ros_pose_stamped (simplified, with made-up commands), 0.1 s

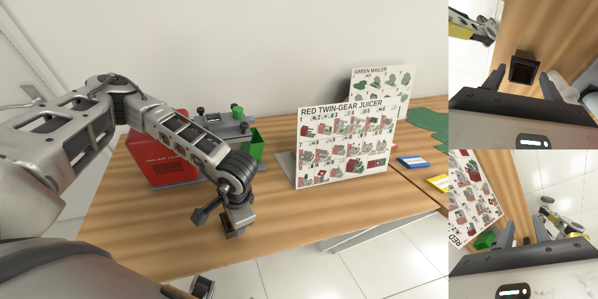R 380 -300 357, 0 1 -100, -91 -42 0, 38. L 274 54 92, 0 0 -100, 76 65 0, 70. Base. Head 18 45. Camera 117 25 513, 67 22 -71, 31 -95 0
right_pose: {position: {x: 0.3799, y: -0.3003, z: 0.3573}, orientation: {x: -0.843, y: 0.538, z: 0.002, w: 0.002}}
right_gripper: {position: 0.0381}
left_pose: {position: {x: 0.2738, y: 0.0535, z: 0.0924}, orientation: {x: -0.419, y: -0.908, z: 0.000, w: 0.000}}
left_gripper: {position: 0.0703}
base: {forward: 0.0000, left: 0.0000, turn_left: 0.000}
head: {pan: 0.313, tilt: 0.785}

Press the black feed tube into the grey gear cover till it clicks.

left_pose: {position: {x: 0.2735, y: 0.0545, z: 0.0923}, orientation: {x: -0.418, y: -0.908, z: 0.001, w: 0.001}}
left_gripper: {position: 0.0303}
base: {forward: -0.0001, left: 0.0000, turn_left: 0.000}
